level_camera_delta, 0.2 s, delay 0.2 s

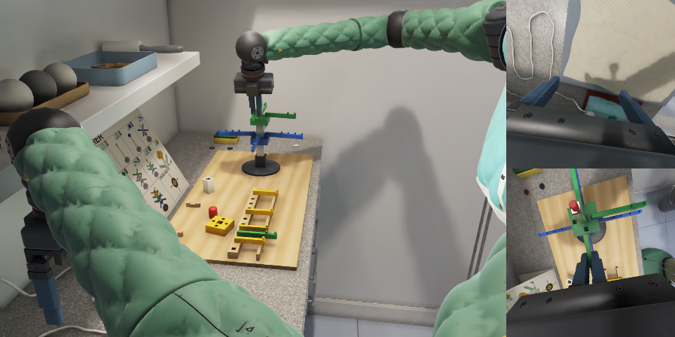R 1 404 1377, 5 96 27, 98 0 -17, 7. L -251 398 523, 0 100 0, -14 0 -99, 110. Base. Camera 642, -1 40 92, 100 2 0

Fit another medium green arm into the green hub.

R501501511500500500493 L500500500500500500500 B500500500
